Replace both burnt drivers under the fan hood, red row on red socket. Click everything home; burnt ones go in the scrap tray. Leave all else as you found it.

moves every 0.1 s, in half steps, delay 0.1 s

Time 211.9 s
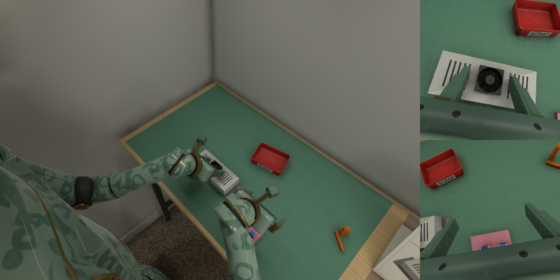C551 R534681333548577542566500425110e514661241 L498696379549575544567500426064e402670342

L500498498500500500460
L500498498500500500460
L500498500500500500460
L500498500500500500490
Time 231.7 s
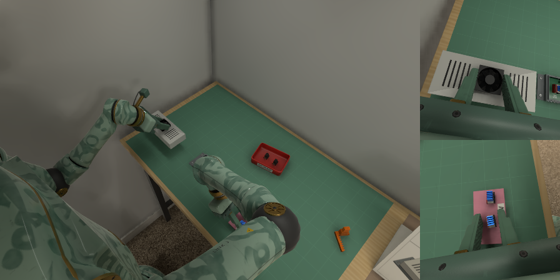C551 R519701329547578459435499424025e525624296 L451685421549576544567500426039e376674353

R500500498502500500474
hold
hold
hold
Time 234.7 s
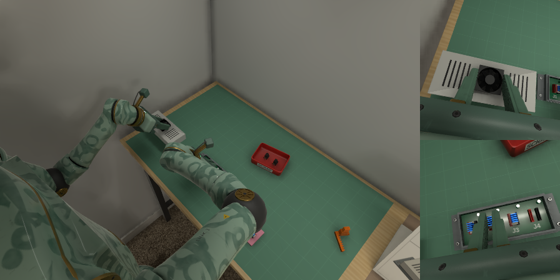C551 R496697383547578541566500425008e512629307 L451685421549575544567500426039e376674353

R498502498
R498506500
R500508500
R500508498
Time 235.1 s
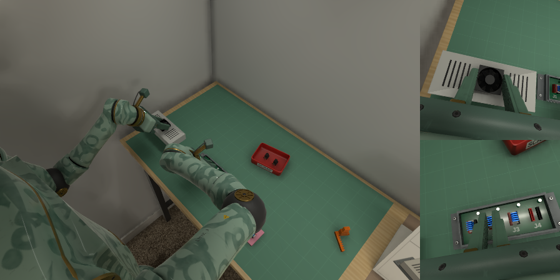C551 R495698383546578541566500425008e512630307 L451685421549575544567500426039e376674353

R500510498
R500516498500498500500
R500518500
R500522498500500500500
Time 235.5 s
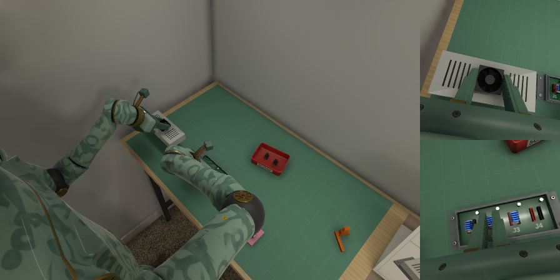C551 R495700383547578542567500426008e512631307 L451685421549575544567500426039e376674353

hold
R500522500
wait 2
R500510500
R500500500
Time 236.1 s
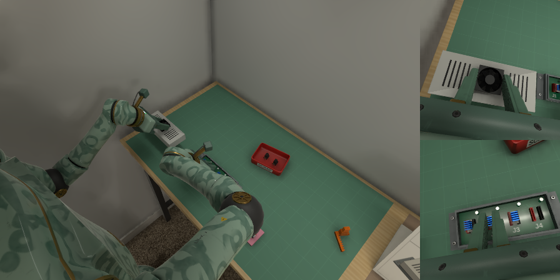C551 R495700382547577543567500426008e511631307 L451685421549575544567500426039e376674352

R500498500
hold
hold
hold
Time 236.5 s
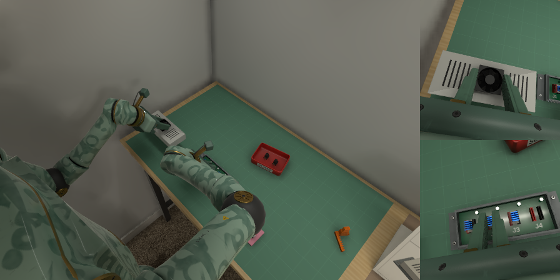C551 R495700383546578542567500426008e512631306 L451685421549575544567500426039e376674353

R498496500500500500517
hold
hold
R500500498
R500498498
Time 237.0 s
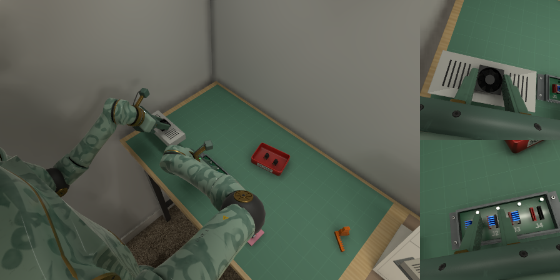C551 R495700383546578542567500426025e512631306 L451685421549575544567500426039e376674353

R500482498
R504464496500504500500
R516460473500522500500e516480497
R531466446500540500500e518486493
